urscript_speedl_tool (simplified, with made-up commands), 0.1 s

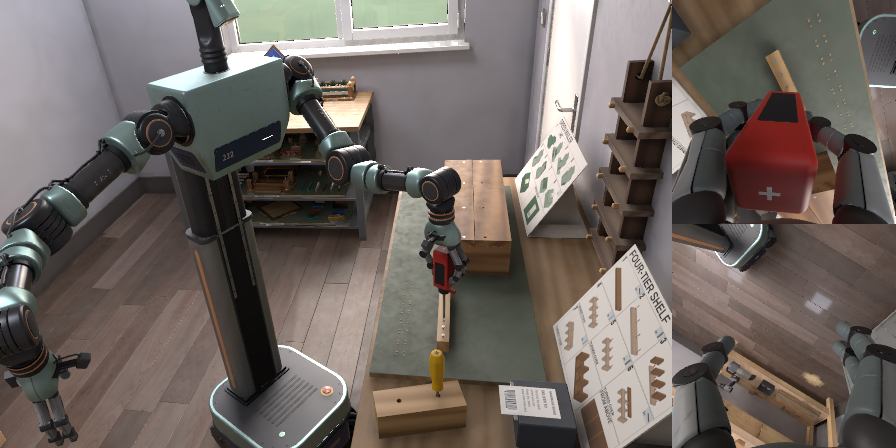R -566 714 655, -10 96 26, 32 28 -91, 112, tips 0 -65 146, 12 65 147, -12 64 147. L 188 780 1045, 3 100 -5, -75 6 66, 35, tips 0 24 143, 12 -28 146, -12 -28 147. Base. Camera 1784, -5 51 86, 100 10 0

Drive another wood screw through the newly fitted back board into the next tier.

right: speedl(in_tool([0.000, 0.000, 0.000, 0.00, 0.00, 0.00]), a=5)
right: rq_move(28)
right: set_thumb([0.000, 0.000, 0.000])
right: set_index([0.000, 0.000, 0.000])
right: set_middle([0.000, 0.000, 0.000])
left: speedl(in_tool([0.000, 0.000, 0.000, 0.00, 0.00, 0.00]), a=5)
left: rq_move(214)
left: set_thumb([0.000, 0.000, 0.000])
left: set_index([0.000, 0.000, 0.000])
left: set_middle([0.000, 0.000, 0.000])
set_base([0.000, 0.000, 0.00])
